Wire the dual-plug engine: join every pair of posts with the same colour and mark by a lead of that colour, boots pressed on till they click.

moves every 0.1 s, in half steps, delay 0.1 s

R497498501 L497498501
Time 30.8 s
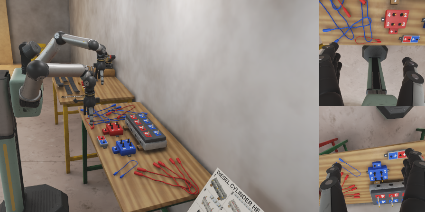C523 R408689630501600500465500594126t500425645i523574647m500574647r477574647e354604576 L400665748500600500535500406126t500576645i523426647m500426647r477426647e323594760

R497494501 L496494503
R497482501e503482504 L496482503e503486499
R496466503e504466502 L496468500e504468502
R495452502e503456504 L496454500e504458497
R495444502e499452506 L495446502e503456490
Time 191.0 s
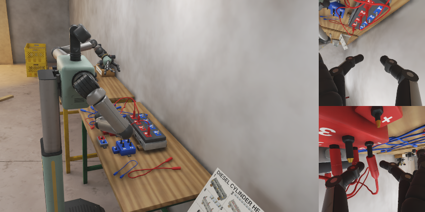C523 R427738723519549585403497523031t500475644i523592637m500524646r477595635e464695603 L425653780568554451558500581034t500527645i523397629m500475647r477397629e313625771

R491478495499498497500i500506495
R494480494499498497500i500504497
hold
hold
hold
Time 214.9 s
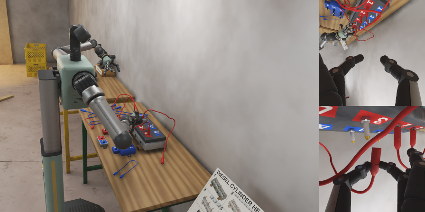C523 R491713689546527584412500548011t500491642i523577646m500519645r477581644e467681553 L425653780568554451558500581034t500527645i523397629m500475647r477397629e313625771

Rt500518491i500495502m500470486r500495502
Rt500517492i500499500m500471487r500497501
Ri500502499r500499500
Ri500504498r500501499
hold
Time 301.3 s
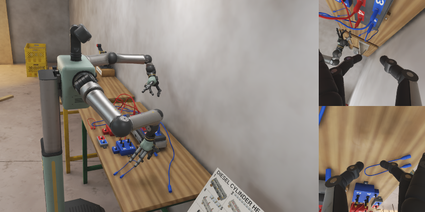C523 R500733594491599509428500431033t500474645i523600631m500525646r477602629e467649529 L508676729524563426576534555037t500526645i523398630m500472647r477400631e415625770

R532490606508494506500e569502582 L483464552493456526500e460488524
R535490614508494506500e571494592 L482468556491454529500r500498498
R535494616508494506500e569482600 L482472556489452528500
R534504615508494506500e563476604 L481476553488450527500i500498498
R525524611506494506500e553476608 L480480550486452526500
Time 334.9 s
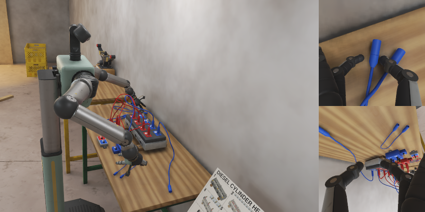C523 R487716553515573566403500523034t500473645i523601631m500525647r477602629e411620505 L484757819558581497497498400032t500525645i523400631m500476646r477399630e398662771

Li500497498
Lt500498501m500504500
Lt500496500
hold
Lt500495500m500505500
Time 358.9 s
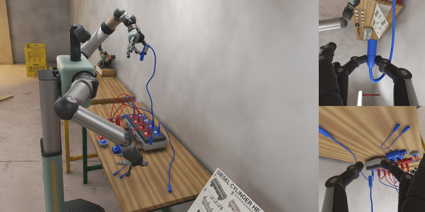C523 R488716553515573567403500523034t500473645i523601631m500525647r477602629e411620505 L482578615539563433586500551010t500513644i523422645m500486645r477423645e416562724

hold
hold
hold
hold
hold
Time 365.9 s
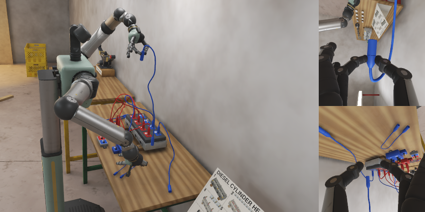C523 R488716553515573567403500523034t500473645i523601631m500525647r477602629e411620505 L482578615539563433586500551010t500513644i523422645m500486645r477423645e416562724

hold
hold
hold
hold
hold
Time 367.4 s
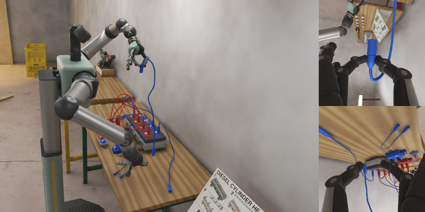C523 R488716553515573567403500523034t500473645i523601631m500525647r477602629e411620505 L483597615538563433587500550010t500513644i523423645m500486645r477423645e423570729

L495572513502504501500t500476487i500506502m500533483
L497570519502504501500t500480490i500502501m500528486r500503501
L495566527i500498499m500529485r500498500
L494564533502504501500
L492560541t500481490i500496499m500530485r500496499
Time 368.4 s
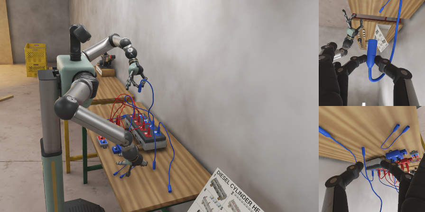C523 R488716553515573567403500523034t500473645i523601631m500525647r477602629e411620505 L481631632532566432590500543011t500513644i523423646m500484646r477424646e424588749

L494506515
L495500504
hold
hold
hold
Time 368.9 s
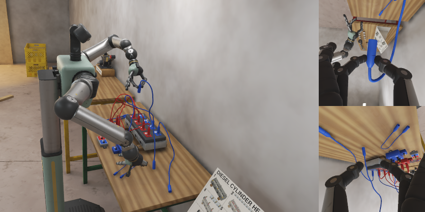C523 R488716553515573567403500523034t500473645i523601631m500525647r477602629e411620505 L481633636531566431591501542011t500513644i523423645m500484646r477423645e422590752

hold
L498498504
hold
hold
hold
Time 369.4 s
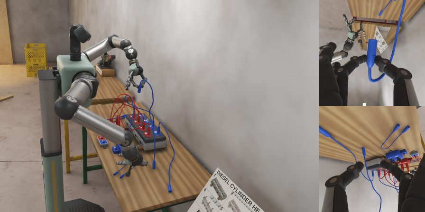C523 R488716553515573567403500523034t500473645i523601631m500525647r477602629e411620505 L481633637531566432591501542011t500513644i523423645m500484646r477423645e422590752

R513486509
R533474520500496500500
R561478539495484502500
R584492559492472502500
R592508574489464503500
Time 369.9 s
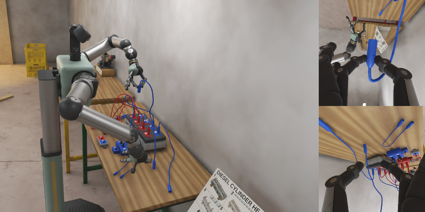C523 R495713557511574566402500518034t500473645i523601631m500525647r477602629e420621506 L480633636531566432591500542011t500513644i523423645m500484646r477423645e422590752

R583522583489462503500
R560540587496468500500
R541554590501476498500
R519566587506486497500
R505574584508494498500 Lt500481491m500531484
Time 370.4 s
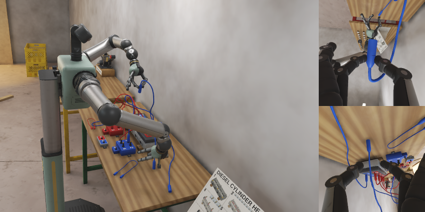C523 R516721579490577563401498487034t500473645i523601631m500525647r477602629e456630517 L481633637531566432591501542011t500513644i523423645m500484646r477423645e422590752

R493580580506500497500
R489580576504502497500
R487564559
R489542537e518518521
R492518519501502498500e512506511
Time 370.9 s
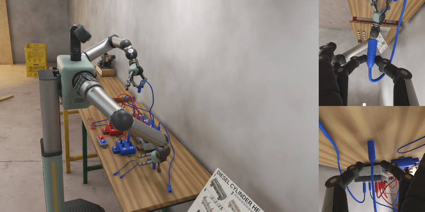C523 R516742600489574566401500484034t500473645i523601631m500525647r477602629e467640527 L481633637531566432591501542011t500513644i523423645m500484646r477423645e422590752

hold
hold
hold
R496506500508496502500
R496516500519492503500
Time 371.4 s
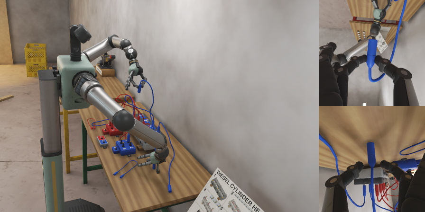C523 R515745602490574566401500485034t500473645i523601631m500525647r477602629e468641528 L481633636531566432591500542011t500513644i523423645m500484646r477423645e422590752

R494518506514494503500
R495514513
R494510515
R494506511
R496502507
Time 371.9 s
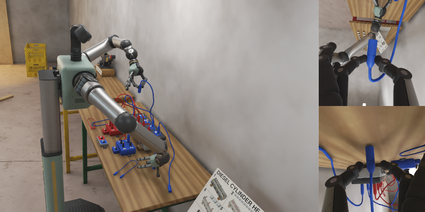C523 R514749604486568572402500481034t500473645i523601631m500525647r477602629e471645531 L481633637531566432591501542011t500513644i523423645m500484646r477423645e422590752

hold
R497498501
hold
hold
hold
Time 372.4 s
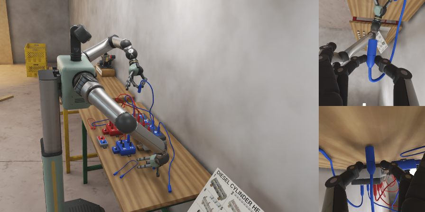C523 R514750605486568572402500481034t500473645i523601631m500525647r477602629e471645531 L481633637531566432591501542011t500513644i523423645m500484646r477423645e422590752

hold
hold
R497496501
hold
hold
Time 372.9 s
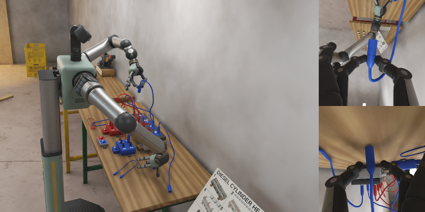C523 R514749605486568572402500481034t500473645i523601631m500525647r477602629e471645531 L481633637531566432591501542011t500513644i523423645m500484646r477423645e422590752

hold
hold
hold
Rt500504500i500502498m500496500
Rt500505500m500494500
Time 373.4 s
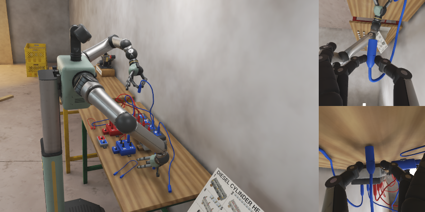C523 R514749605486568572402500481034t500473645i523601631m500525647r477602629e471645531 L481633637531566432591501542011t500513644i523423645m500484646r477423645e422590752

Rt500505500
Rt500505500i500502498m500494500
Rt500505500m500494500
Rt500505500m500494500
Rt500505500m500494500 Lt500482492m500531483
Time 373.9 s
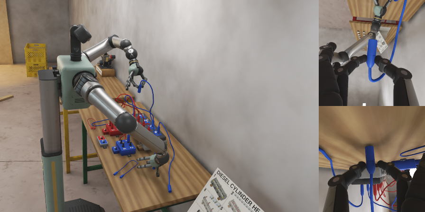C523 R514749605486568572402500481021t500479645i523600631m500518647r477602629e471645531 L481633637531566432591501542011t500513644i523423645m500484646r477423645e422590752

Rt500505500m500494500
Rt500508497i500502498m500488495r500499501
Rt500523488i500499500m500464478r500495504
Rt500536476i500497503m500449456r500494505
Rt500540472i500494504m500447449r500494505
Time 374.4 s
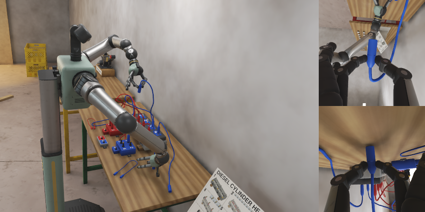C523 R514749605486568572402500481012t500484645i523599632m500513647r477601630e471645531 L481633637531566432591501542011t500514644i523423645m500485646r477423645e422590752

Ri500495504m500446448r500494505
Ri500494504r500494505
Ri500493504r500493505
Rt500537474i500495504r500493504
Ri500494504r500494504
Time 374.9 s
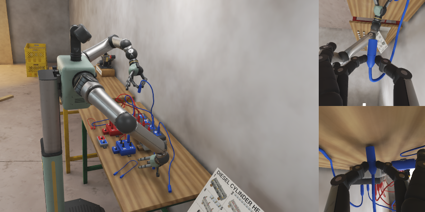C523 R514749605486568572402500481010t500486643i523590639m500513646r477592638e471645531 L481633637531566432591501542011t500514644i523423645m500485646r477423645e422590752

Rt500521490i500499501m500465480r500499501
Rt500500501i500502499m500499500r500504498
Rt500499500m500500501
Rm500500499r500503498
Rt500499499i500501499m500499499
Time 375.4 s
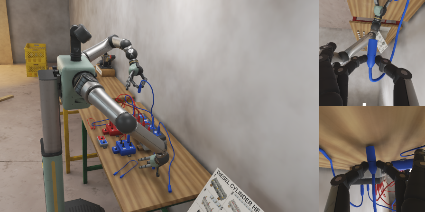C523 R514749605486568572402500481014t500484644i523589640m500516648r477591639e471645531 L481633637531566432591501542011t500514644i523423645m500485646r477423645e422590752

Ri500502498m500499499
Rt500497499i500503498m500502499
Ri500503498
Rt500497500
Ri500504497m500502500r500503498
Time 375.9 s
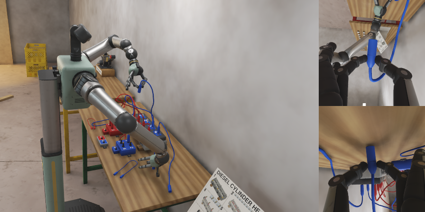C523 R514749605486568572402500481018t500482643i523590639m500517647r477592638e471645531 L481633637531566432591501542011t500514644i523423645m500485646r477423645e422590752

R496498503t500499501i500507495m500502500r500506495
R494500506i500508493
R494500508t500500502i500509492m500496500r500508493
Rt500502501
Rt500503501
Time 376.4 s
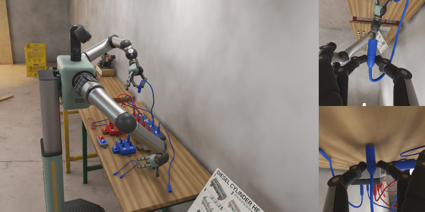C523 R514750606486568572402500481022t500480644i523596635m500519646r477595636e471645531 L481633637531566432591501542011t500514644i523423645m500485646r477423645e422590752

Rt500504500m500495500
Rt500505500m500495500
Rt500501500m500498500
Rt500516493i500503497m500475487r500501499
Rt500531482i500501500m500455467r500499501
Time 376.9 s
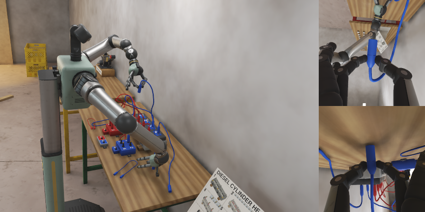C523 R513750606486568572402500481015t500482645i523598634m500515647r477600632e471645531 L481633637531566432591501542011t500514644i523423645m500485646r477423645e422590752

Rt500540471i500497502m500447449r500495504
Ri500495503m500449452r500494505
Rt500536475i500494505m500452457r500493505
Rt500530482i500493504m500456466r500493505
Rt500524487i500493504m500461473r500493504
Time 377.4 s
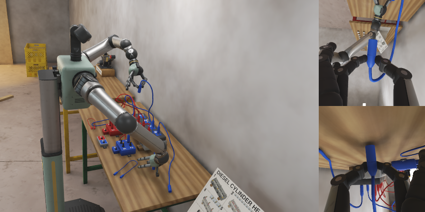C523 R513750606486568572402500481005t500488642i523593637m500511644r477594637e471645531 L481633637531566432591501542011t500514644i523423645m500485646r477423645e422590752

Rt500519491i500493504m500467480r500493504
Rt500516494i500493504m500472486r500494504
Rt500508497i500498501m500485494r500499501
Rt500501499i500503498m500499500r500504498
Rt500501499m500500499
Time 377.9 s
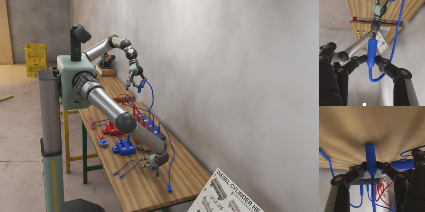C523 R513750606486568572402500481008t500486643i523583642m500511646r477585642e471645531 L481633637531566432591501542011t500514644i523423645m500485646r477423645e422590752

Rt500500499m500500499r500503498
Rt500500499m500499499
Rt500499499m500499499
Rt500496499m500503499
hold
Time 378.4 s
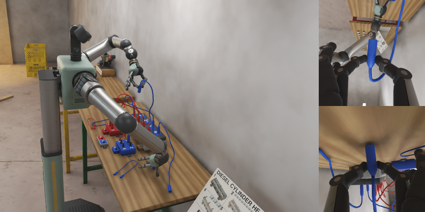C523 R513750606486568572402500481012t500484643i523588640m500513646r477589640e471645531 L481633637531566432591501542011t500514644i523423645m500485646r477423645e422590752

Rt500496500m500503500
Rt500497501i500506496m500505501r500506496
R499496497t500497502i500509494r500508494
R500496491t500497502i500510493m500504501r500508494
R500496491i500508494m500503501
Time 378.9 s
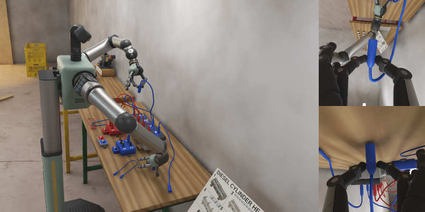C523 R514749606486568572402500481021t500480643i523592637m500518646r477593637e471645531 L481633637531566432591501542011t500514644i523423645m500485646r477423645e422590752

Rt500498501i500507495r500504496
R498496499t500499501i500505496
Rr500504497
Rr500505496
Ri500503498r500504497
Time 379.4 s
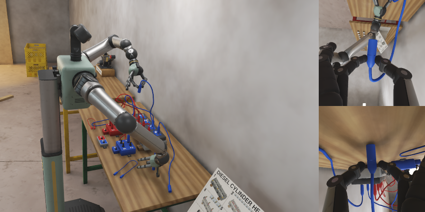C523 R514749604486568572402500481026t500477645i523601631m500521646r477595636e470645531 L481633637531566432591501542011t500514644i523423645m500485646r477423645e422590752

R496500500r500504497
R494502499i500503497r500504496
R493502496t500503500m500497500r500504496
Rt500505500m500495500
hold
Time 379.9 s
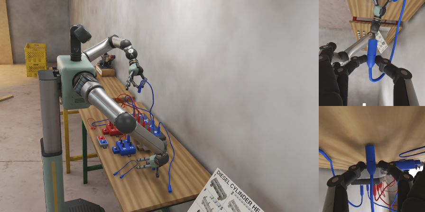C523 R513750604486568572402500481026t500477645i523603629m500521646r477599633e470645531 L481633637531566432591501542011t500514644i523423645m500485646r477423645e422590752

Rt500505500m500495500
Rt500505500m500495500
Rt500505500m500495500
Rt500507497i500499501m500489495
Rt500523488i500495504m500465479r500501499
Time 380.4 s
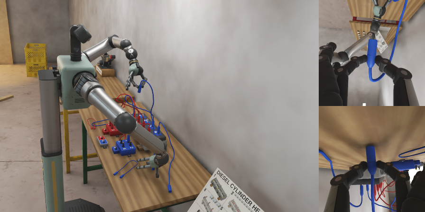C523 R513750604486568572402500481015t500483645i523603629m500516647r477599633e470645530 L481633637531566432591501542011t500514644i523423645m500485646r477423645e422590752

Rt500536476i500494505m500450458r500498501
Rt500539472i500494505m500447451r500495504
Ri500494505r500495504
Rt500537474i500494505r500496503
Ri500493505
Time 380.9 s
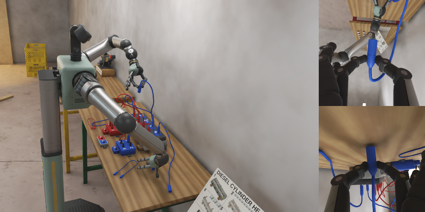C523 R513750604486568572402500481010t500486643i523596634m500514646r477592638e470645530 L481633637531566432591501542011t500514644i523423645m500485646r477423645e422590752

Ri500493504r500498501
Ri500493504r500498501
R495488504i500493504 L499496511
R493470512498498499500i500493504m500446451r500497502 L501492528501502498500
R489448521496496498500i500493504r500496503 L505488550499506497500
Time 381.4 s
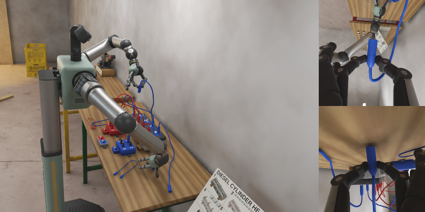C523 R513749604486568572402500481010t500487643i523586641m500514646r477589640e470645530 L481633637531566432591501542011t500514644i523423645m500485646r477423645e422590753

R481428531494494499500 L510488571498508499500
R472418540496490500500i500496502r500499500 L512490584500508500500
R467420546498488499500t500536475r500502498 L512492584500510500500e467506532
R462426546500486500500 L514496580500510500500
R458432548504484502500 L515500578500510500500
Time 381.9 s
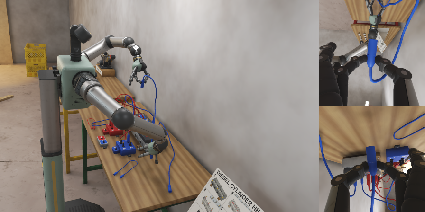C523 R508731613482571569403500475010t500487643i523579645m500514646r477584643e467637526 L484631656527565429594500535011t500514644i523423645m500485646r477423645e413593762

R454436552505484503500 L516504581498510499500
R450442555505484503500 L517506584498510499500
R446450559507482504500 L515510583500510500500
R444456563509482505500 L516514581500510500500
R441466564511482506500 L515516578498510499500
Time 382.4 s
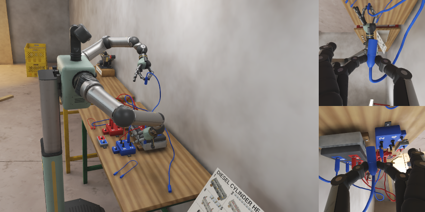C523 R495715628470567568408499460010t500487643i523579645m500514646r477583643e469635527 L489632678520565426596500526011t500514644i523423645m500485646r477423645e406596769

R440474566512482507500e530506529 L517518579498510499500
R439492567514480508500 L517524579500510500500
R442514566514480508500 L516528576500510500500
R449542557515482510500 L515532574498512499500
R461564543517486511500 L516534572499512497500
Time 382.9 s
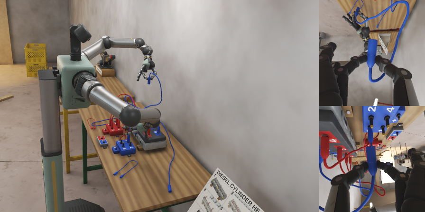C523 R479711646454557568417499444010t500487643i523579645m500514646r477583643e476639536 L494639699512564424599501517011t500514644i523423645m500485646r477423645e406596769

R474568527515490510500 L516540568501510498500
R484554512510492507500 L514546564500510500500
R492532502505496503500 L511544551498508499500
L506534535498504499500
L500520518500504500500
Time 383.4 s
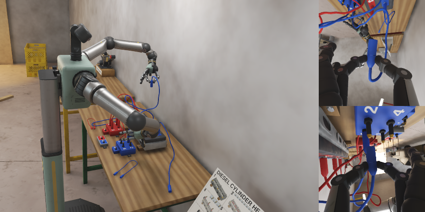C523 R474726653443546568423499436010t500487643i523579645m500514646r477583643e481649546 L499650717505563422600500507011t500514644i523423645m500485646r477423645e412597766

L497506505
hold
hold
Ri500499500m500446450 L498500499500498500500
L497500501
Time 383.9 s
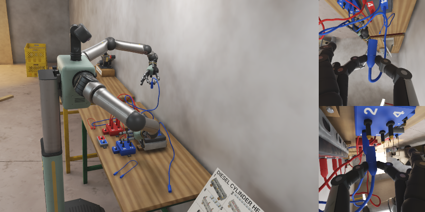C523 R473726653444546569423500437010t500487643i523579645m500514646r477583643e481649546 L500653720504563422600500505011t500514644i523423645m500485646r477423645e413597764

hold
hold
R496508503497500501500
R497518505496500503500
R497520505
